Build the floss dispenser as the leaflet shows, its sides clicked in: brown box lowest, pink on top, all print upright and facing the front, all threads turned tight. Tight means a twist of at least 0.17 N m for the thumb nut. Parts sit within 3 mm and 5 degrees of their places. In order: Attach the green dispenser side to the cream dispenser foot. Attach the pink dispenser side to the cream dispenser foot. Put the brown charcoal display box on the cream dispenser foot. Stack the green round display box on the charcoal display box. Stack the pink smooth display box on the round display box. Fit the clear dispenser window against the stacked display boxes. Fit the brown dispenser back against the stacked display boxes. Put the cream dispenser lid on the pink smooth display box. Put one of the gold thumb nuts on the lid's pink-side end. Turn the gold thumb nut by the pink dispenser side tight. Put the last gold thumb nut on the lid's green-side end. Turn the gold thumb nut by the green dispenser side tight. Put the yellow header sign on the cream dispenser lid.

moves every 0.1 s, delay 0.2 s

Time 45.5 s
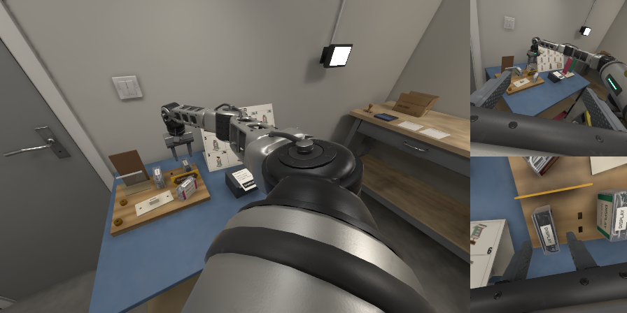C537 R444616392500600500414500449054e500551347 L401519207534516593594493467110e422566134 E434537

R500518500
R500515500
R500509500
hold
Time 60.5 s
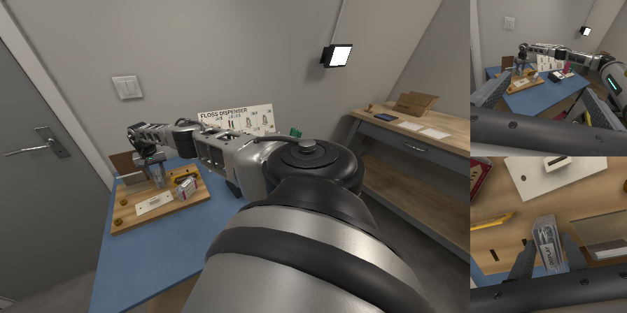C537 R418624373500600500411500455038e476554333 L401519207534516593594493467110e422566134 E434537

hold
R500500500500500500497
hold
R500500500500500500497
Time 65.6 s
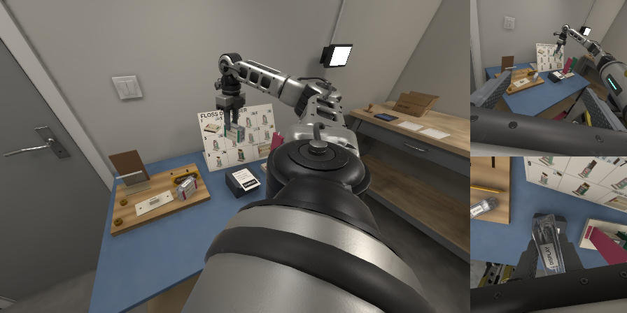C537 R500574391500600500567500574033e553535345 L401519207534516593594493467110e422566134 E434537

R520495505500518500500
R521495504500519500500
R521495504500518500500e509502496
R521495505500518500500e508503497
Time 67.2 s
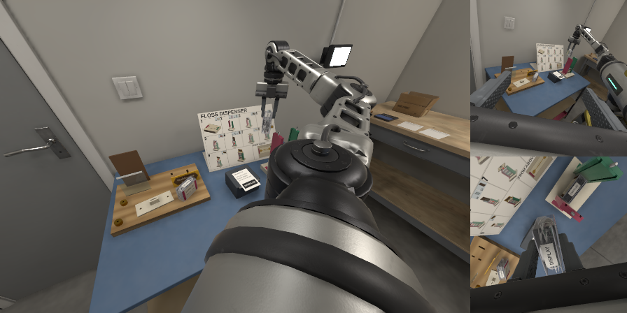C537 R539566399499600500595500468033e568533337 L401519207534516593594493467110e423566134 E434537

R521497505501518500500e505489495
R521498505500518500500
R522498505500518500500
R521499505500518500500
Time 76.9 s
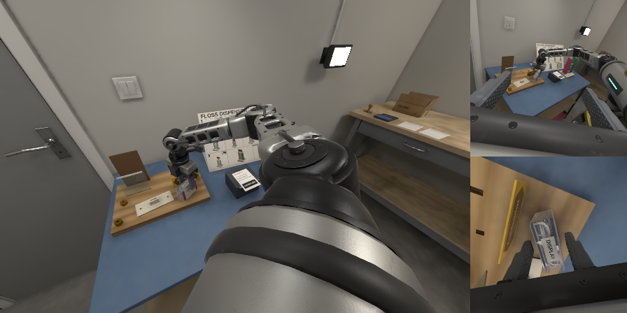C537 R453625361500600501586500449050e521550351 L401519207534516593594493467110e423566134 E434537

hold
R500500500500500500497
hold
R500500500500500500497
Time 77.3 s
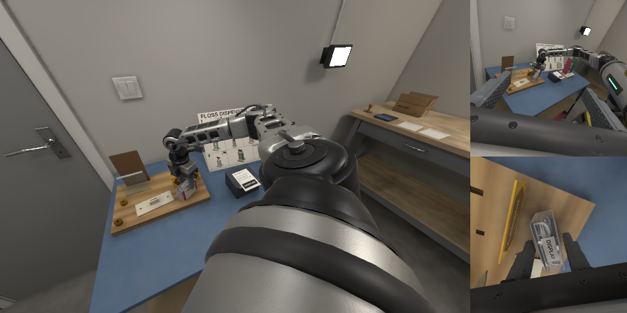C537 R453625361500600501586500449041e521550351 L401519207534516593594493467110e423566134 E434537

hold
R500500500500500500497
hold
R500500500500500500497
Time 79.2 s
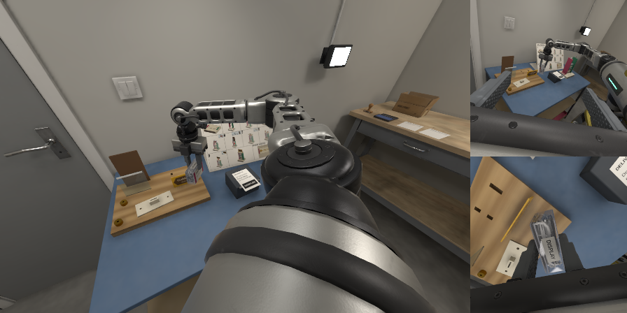C537 R465601366500600501599500485033e536541351 L401519207534516593594493467110e423566134 E434537

R523480509500482499500
R524480510500481500500
R525480510500481500500
R525481510500482500500
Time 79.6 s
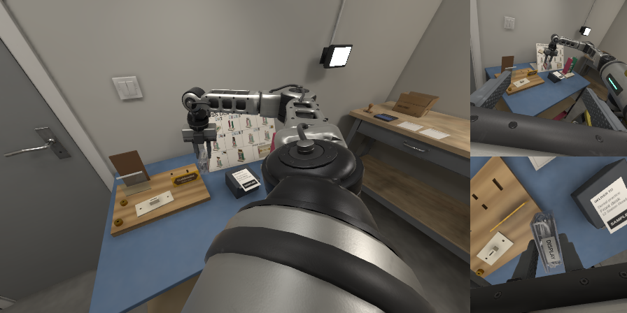C537 R474593369500600501600500509033e542539349 L401519207534516593594493467110e423566134 E434537

R525483510500482500500
R525484510500482500500
R526484511500481499500
R526484511500481499500e515499494
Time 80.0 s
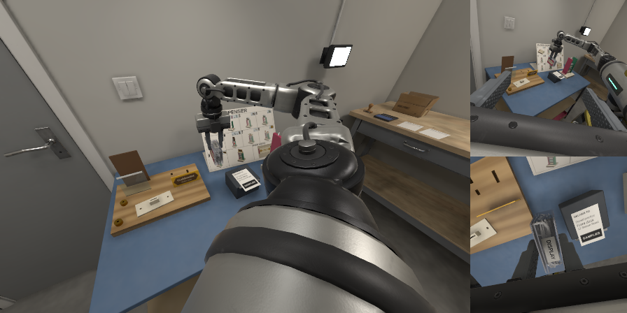C537 R486585374500600501592500539033e553535346 L401519207534516593594493467110e423566134 E434537

R526485511500482500500e515501493
R527486511500482500500
R528487511500481500500
R528488511500481500500
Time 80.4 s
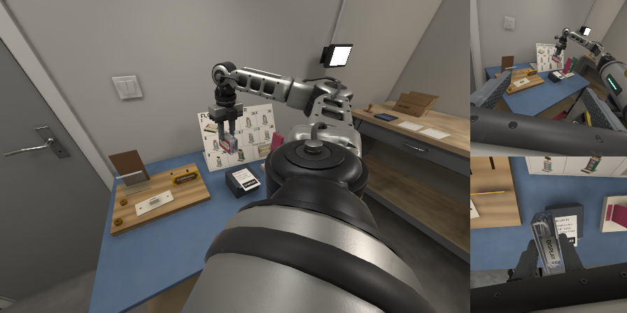C537 R496578378500600501580500560033e558534343 L401519207534516593594493466110e422566134 E434537

R528489511500481499500
R528489511500481499500
R528490512500482500500
R529491512500482500500
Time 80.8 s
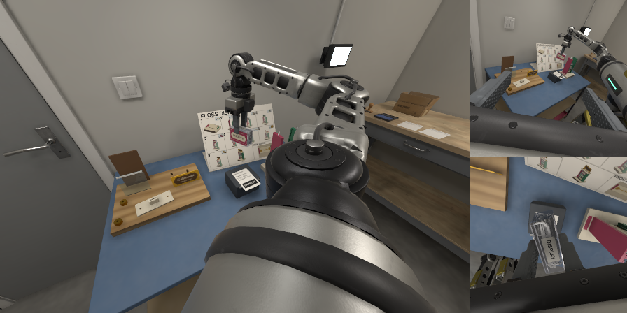C537 R509573383500600501559499581033e564533339 L401519207534516593594493467110e422566134 E434537

R529492512500481500500
R529492512500481500500
R529493512500482499500
R529495512500481499500
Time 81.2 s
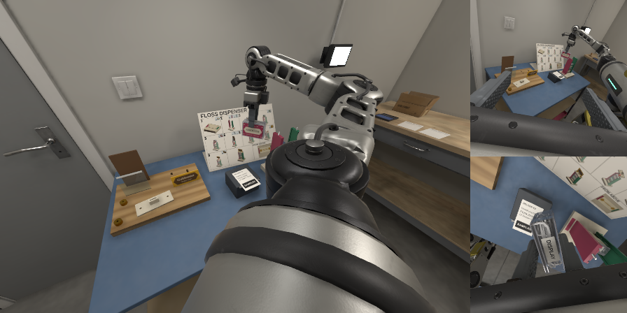C537 R523568389499600500531500595033e569532336 L401519207534516593594493467110e422566134 E434537

R529496512500481500500e506491494
R530496512500481500500e505488495
R530497511500481500500e504493496
R530498512500482500500e502496498
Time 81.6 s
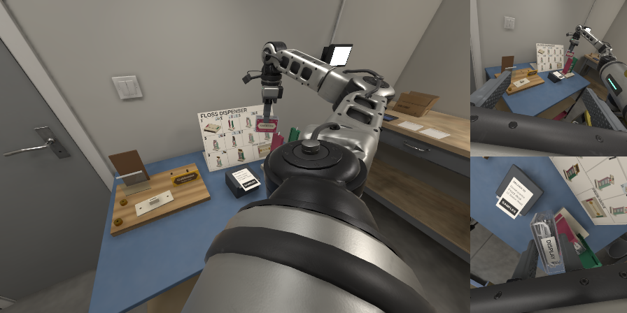C537 R536567394500600500504500600033e571529333 L401519207534516593594493467110e422566134 E434537

R530500513500482500500e501497498
R530501512501481500500e501500500
R530503512501481499500e500501500
R528505511500482499500
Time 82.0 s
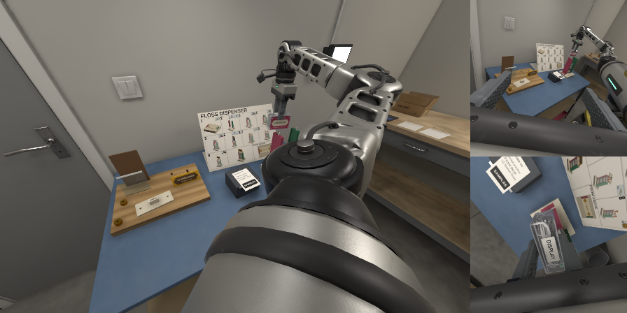C537 R549567399499600500476500597033e572528332 L401519207534516593594493467110e422566134 E434537

R524506510500487500500
R518506508500492500500
R510504504
hold
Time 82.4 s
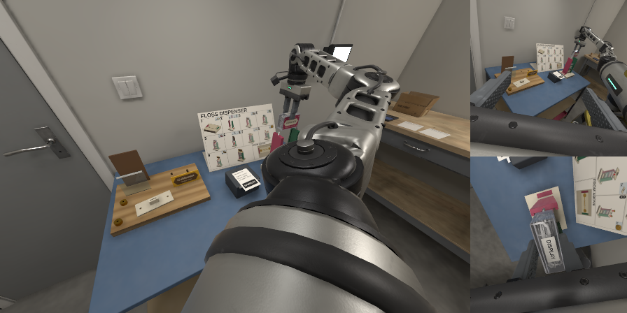C537 R559569403499600500458500591033e571528333 L401519207534516593594493467110e422566134 E434537

hold
hold
R500504500
R500509501500499500500
R500510501
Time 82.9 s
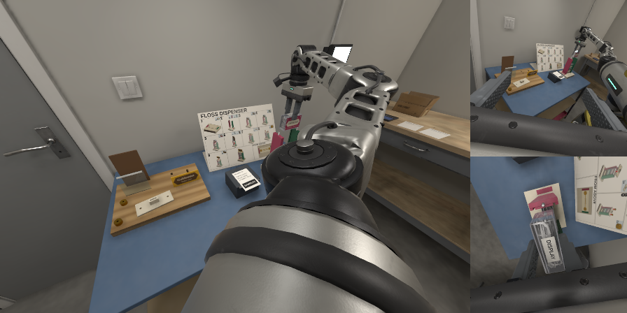C537 R561569404500600500457500590033e571528333 L401519207534516593594493467110e422566134 E434537

R500509500500500500500
R500508500
R500508500
R499509500
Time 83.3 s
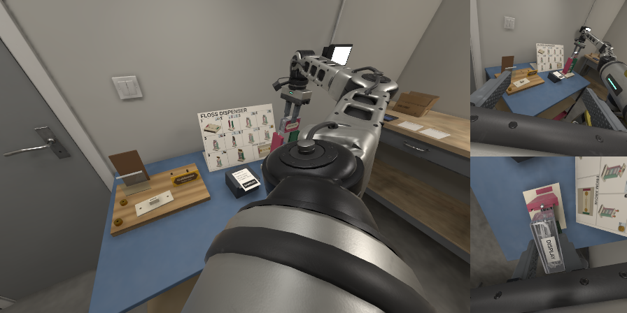C537 R561574404500600500456500590033e571529333 L401519207534516593594493467110e422566134 E434537

R500509500
R500505500
hold
hold
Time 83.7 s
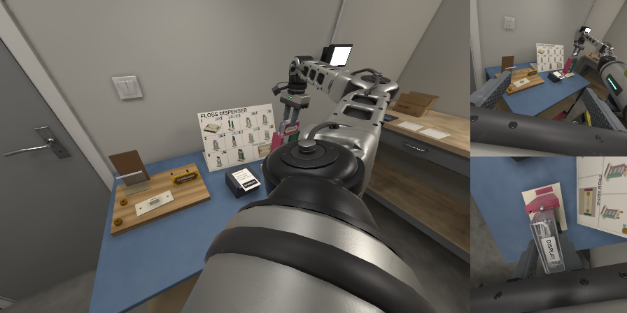C537 R561578404500600500456500590033e572529333 L401519207534516593594493467110e422566134 E434537

hold
R500509500
R500520500
R500529500
R501532500
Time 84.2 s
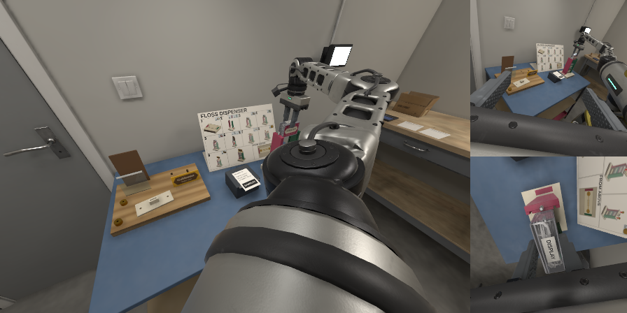C537 R560580404500600500456500590033e572530333 L401519207534516593594493467110e422566134 E434537

R501525500
R500515500500500500514
R500507500
hold
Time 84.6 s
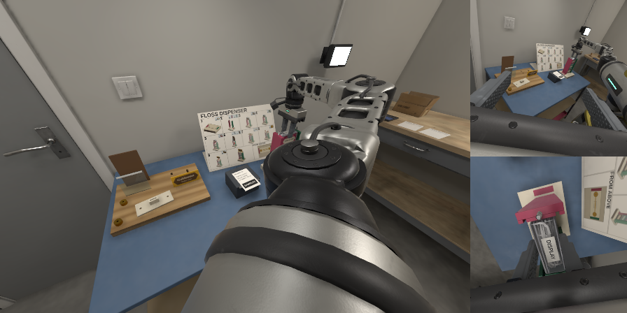C537 R561592404500600500456500590033e572531333 L401519207534516593594493467110e422566134 E434537

hold
R499499500
R499493500e501503499
R500486500
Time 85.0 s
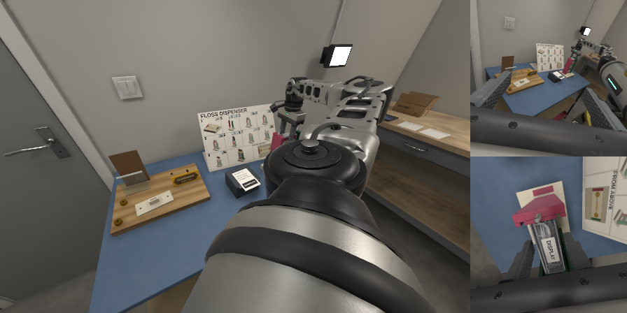C537 R561593404500600500456500590047e572531333 L401519207534516593594493467110e422566134 E434537

R501483500
R501484500
R500490500
hold
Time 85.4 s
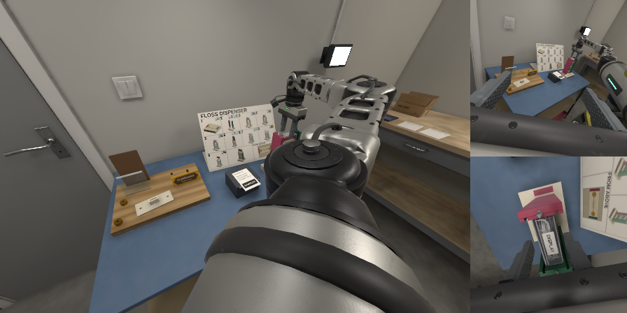C537 R561586404500600500456500590047e572531333 L401519207534516593594493467110e422566134 E434537

hold
hold
R495492496
R487484492500501501500
R475481484499506502500
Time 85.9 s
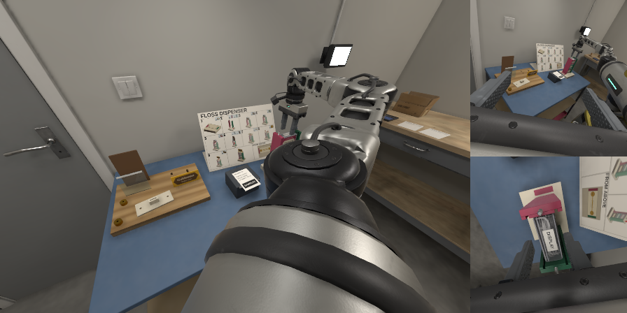C537 R561586404500600500456500590047e572531333 L401519207534516593594493467110e422566134 E434537

R463483477498511504500
R455488474498513505500
R452493474499514505505e505504496
R451497475499515505500
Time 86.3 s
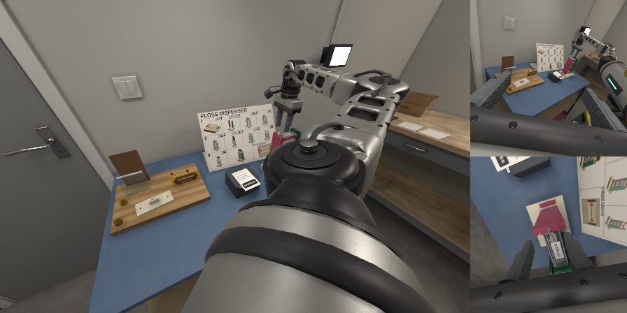C537 R548578396496600499466500594047e576529329 L401519207534516593594493467110e422566134 E434537

R451499476499515506508
R450500477499515506500
R449501478499515506508
R449503480499515506500
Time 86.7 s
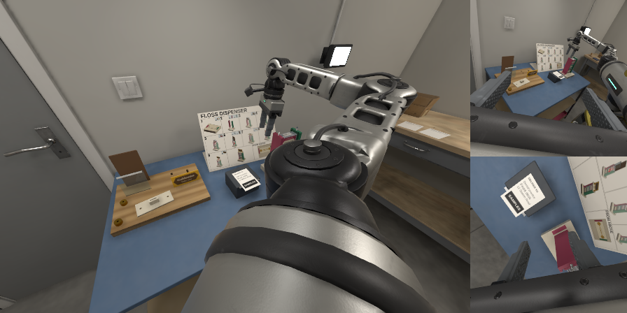C537 R526577385488599500488499599060e576530329 L401519207534516593594493467110e422566134 E434537

R449504481499514506509
R449505481500514506500
R449505482501515506508e484505514
R449505484501515506500e481507516
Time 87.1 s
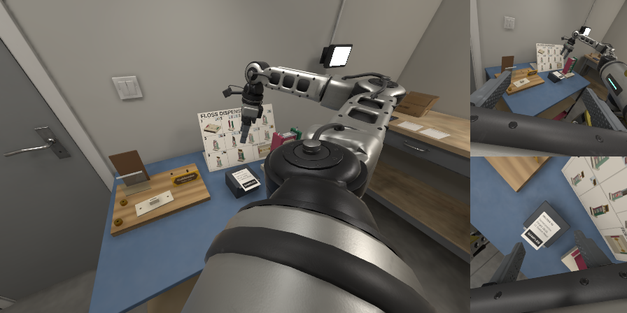C537 R504578376480598502510500600077e572530333 L401519207534516593594493467110e422566134 E434537

R448505485501515506509e476506518
R448507485501515505500
R449507486502515505508
R449507488502515506500
